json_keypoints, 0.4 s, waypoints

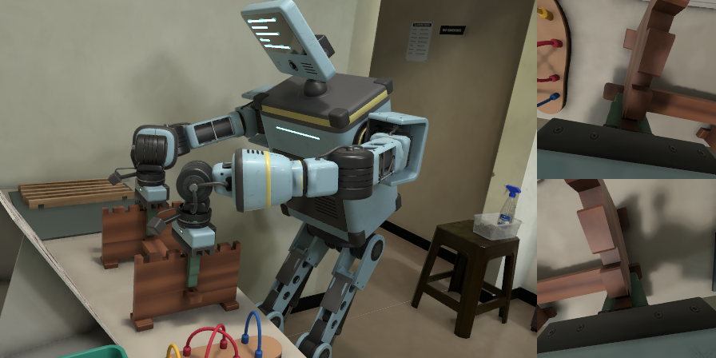R 575 -91 84, 0 0 -100, -21 -98 0, 15. L 633 177 85, 0 0 -100, -21 -98 0, 15. Base. Camera 1124 866 546, -68 -68 -27, -72 68 10
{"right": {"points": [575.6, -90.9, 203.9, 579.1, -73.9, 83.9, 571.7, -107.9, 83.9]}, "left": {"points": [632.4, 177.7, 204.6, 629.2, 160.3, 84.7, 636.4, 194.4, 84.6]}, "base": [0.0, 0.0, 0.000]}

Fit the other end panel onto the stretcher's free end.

{"right": {"points": [574.1, -88.8, 197.9, 577.2, -76.1, 78.2, 573.1, -95.7, 77.6]}, "left": {"points": [628.3, 158.7, 205.5, 626.1, 144.5, 85.9, 630.2, 164.1, 85.2]}, "base": [0.0, 0.1, 0.000]}
